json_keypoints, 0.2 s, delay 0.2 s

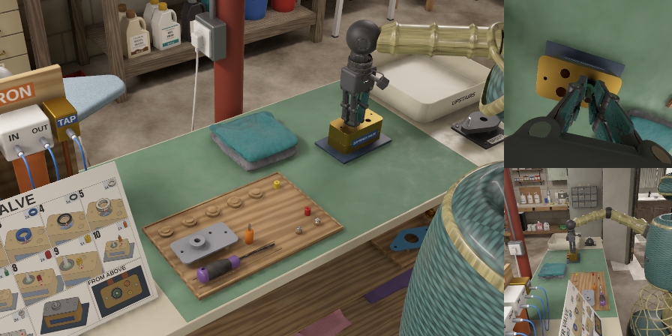R 726 -365 103, 0 -1 -100, 3 100 -1, 15. Base. Camera -243 816 1043, 61 -52 -60, -63 -77 3
{"arm": {"points": [726.7, -364.2, 222.7, 725.8, -382.5, 102.8, 726.8, -347.5, 102.6]}, "base": [0.0, 0.0, 0.000]}

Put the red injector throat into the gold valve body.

{"arm": {"points": [727.0, -363.5, 236.3, 725.7, -394.2, 116.5, 727.4, -334.3, 116.1]}, "base": [0.0, 0.0, -0.001]}
